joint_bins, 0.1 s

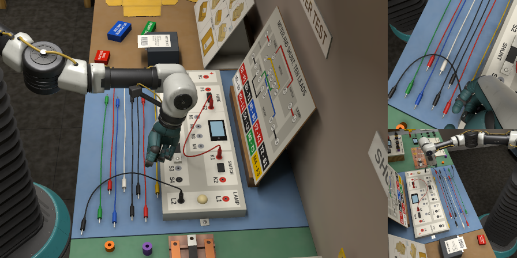R joints 2 76 51 73 -100 -72, 127 -744 153, -71 -23 -66, 48 53 -70, 8, tips 18 31 107, 18 64 108, 7 44 75, -10 40 66, -21 39 60. Torso joints 462. Base. Camera -481 -1370 1131, 56 45 -69, 65 -76 3

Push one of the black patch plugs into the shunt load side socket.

123 128 129 133 125 117 22 128 128 128 128 128 128 128 128 128 128 128 128 128 128 128 128 128 128 128
